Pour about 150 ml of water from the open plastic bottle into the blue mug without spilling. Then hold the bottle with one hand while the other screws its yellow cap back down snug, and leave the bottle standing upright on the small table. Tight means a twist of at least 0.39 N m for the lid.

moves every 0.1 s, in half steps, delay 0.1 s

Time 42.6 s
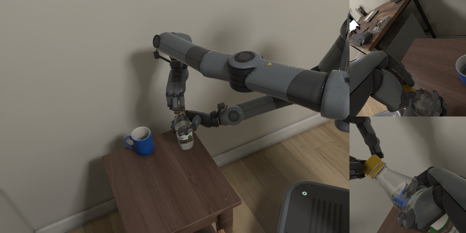C541 R473716478420517442441500581027t516523622i525567623m506567623r485573620e610693501 L476689481500600500519500598014t518468622i524444623m506430625r486439621e529626434

Ri501490498r498496499 Lt503468484i499515493m500515494r500506498
Ri501489498r498496499 Lt503466484i499516493m500517494r500505499
Ri501489498r498497499 Lm500518494
Rt505521496i501489498r498497499 L500498502500512500500
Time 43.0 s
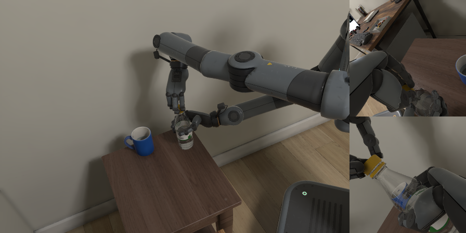C541 R473716478420517442441500581027t516523622i525567623m506567623r485574620e610693501 L476689481500600500519500598011t518467622i524447622m506430625r486440621e529626434

Ri501489497r498497499 L500500504500526500500i499513494r500506498
Ri501489497r498497499 L502502502500532500500t501469485i499508497m500521492r501508497
Ri501489497r498497500 L504502502500536500500
Rt505521495i501490498r498497500 L504502504500538500500
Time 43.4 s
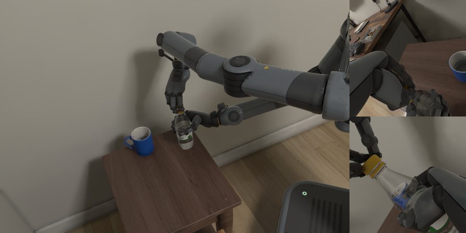C541 R473716478420517442441499581027t516523622i525566623m506567623r485574620e610693501 L476689481500600500540500592005t520463622i524452621m506431625r486440621e524625426

Ri501490498r498497500 L504502504500538500500
Ri501490498r498497499 L504502502500536500500t500469485i499512493m500520492
Ri501490498r498497499 L504502502500536498500
Ri501490498r498497499 L506502501500538498500t499470485e482502464
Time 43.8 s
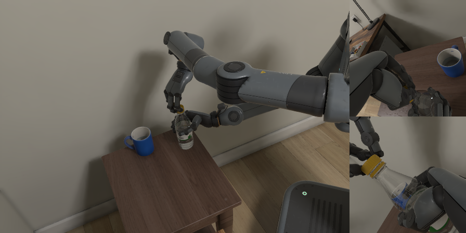C541 R473716478420517442441499581026t516524622i525567623m506567623r485574620e610693501 L476689482500600500563500577005t520464622i524453621m506431625r486440621e519624418

Ri501490498r498497500 L506502501500538500500
Rt504520496i501490498r498497500 L506502499500538500500t499469485
Ri501489498r498497500 L504502500500538500500t498470485i499509496m500521491r501508497
Ri501489498r498497499 L504502500498538500500t497470485i499508496
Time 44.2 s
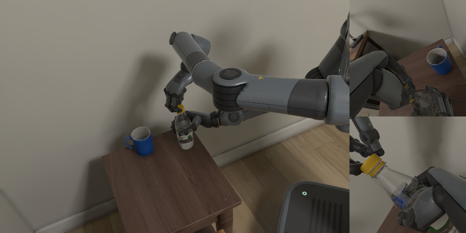C541 R473716478420518443442499581026t517524622i525567623m506566623r485573620e610693500 L477689483500600501582500557004t520463622i523455620m506431625r486441621e516623411

Ri501489498r498497499 L504504500498538500500r501507497
Rt503519496i501488497r498497499 L504504500500530500500t497469485i499510496m500522491
Ri501488497r498497500 L504504498500522500500
R500500500500500500500t502519496i501488498r498498500 L498500500500494500500i499511494m500521491
